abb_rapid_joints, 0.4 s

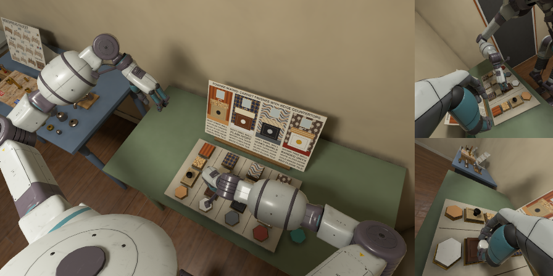R joints 85 34 -98 124 39 -53 42, 472 104 65, 0 1 -100, 50 87 1, 19, tips 22 39 153, 34 78 155, 8 79 154. L joints 100 76 -67 105 123 -85 -55, 563 378 408, 0 0 -100, -6 100 0, 46, tips 21 -24 153, 33 -91 155, 9 -91 154. Torso joints 521. Base. Camera 160 -197 1143, 41 35 -84, 49 -86 -13
T_ROB_R: MoveAbsJ [84.9,33.7,-98.5,124.1,39.0,-53.4,42.4], vmax, fine, tool0;
T_ROB_R: g_MoveTo 19.2;
T_ROB_R: Set_thumb [21.5,38.9,153.2];
T_ROB_R: Set_index [34.2,78.3,154.6];
T_ROB_R: Set_middle [8.3,78.6,154.1];
T_ROB_L: MoveAbsJ [99.7,76.1,-66.9,105.0,123.2,-84.7,-54.5], vmax, fine, tool0;
T_ROB_L: g_MoveTo 46.3;
T_ROB_L: Set_thumb [20.9,-24.4,153.2];
T_ROB_L: Set_index [33.2,-91.2,154.8];
T_ROB_L: Set_middle [9.2,-91.1,154.0];
Set_torso [520.7];
Set_base [0.0,0.0,0.0];

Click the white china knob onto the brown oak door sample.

T_ROB_R: MoveAbsJ [84.6,33.7,-98.6,123.8,38.7,-53.1,42.4], vmax, fine, tool0;
T_ROB_R: g_MoveTo 23.8;
T_ROB_R: Set_thumb [21.4,36.1,153.3];
T_ROB_R: Set_index [34.1,81.7,154.7];
T_ROB_R: Set_middle [8.2,81.8,154.1];
T_ROB_L: MoveAbsJ [99.6,76.1,-66.9,104.9,123.2,-84.6,-54.6], vmax, fine, tool0;
T_ROB_L: g_MoveTo 46.6;
T_ROB_L: Set_thumb [21.1,-23.9,153.1];
T_ROB_L: Set_index [33.2,-91.8,154.8];
T_ROB_L: Set_middle [8.7,-91.0,154.0];
Set_base [-0.2,0.0,0.0];
